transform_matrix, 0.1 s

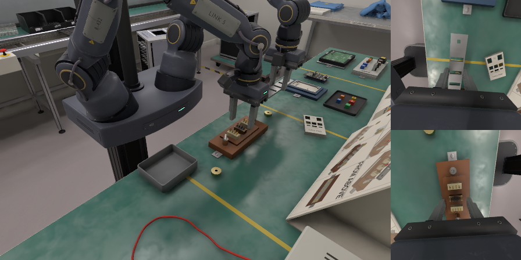R 436 49 67, 0 0 -100, -100 1 0, 52. L 428 269 97, 0 0 -100, 100 -1 0, 33. Base. Camera 741 -479 461, -55 60 -59, 74 68 0
right matrix: -0.008 -1.000 0.000 0.436 -1.000 0.008 0.003 0.049 -0.003 0.000 -1.000 0.067; gripper: 0.052
left matrix: 0.012 1.000 0.001 0.428 1.000 -0.012 0.000 0.269 0.000 0.001 -1.000 0.097; gripper: 0.033
base: 0.000 0.000 0.000

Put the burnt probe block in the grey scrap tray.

right matrix: -0.009 -1.000 0.000 0.436 -1.000 0.009 0.003 0.049 -0.003 0.000 -1.000 0.049
left matrix: 0.012 1.000 0.002 0.428 1.000 -0.012 0.001 0.269 0.001 0.002 -1.000 0.097; gripper: 0.020
